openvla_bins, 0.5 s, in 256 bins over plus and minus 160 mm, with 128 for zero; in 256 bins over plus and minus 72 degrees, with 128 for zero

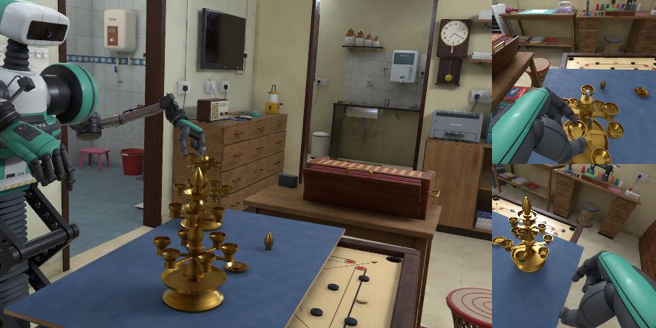R -378 36 976, 8 85 52, 93 12 -35, 28, tips 15 17 124, 15 77 126, 6 43 74, -10 40 66, -21 39 59. L -187 -36 1695, -6 92 -39, -100 -6 0, 14, tips 15 -26 124, 15 -65 125, 7 -45 63, -10 -43 56, -22 -42 51. Base. Camera 581, 6 -98 -20

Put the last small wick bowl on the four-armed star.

128 128 128 128 128 128 75 128 128 128 128 128 128 128 128 128 128 128 128 128 128 128 129 136 118 129 128 128 0 128 128 128 128 128 128 128 128 128 128 128 128 128 128 128 128 128 128
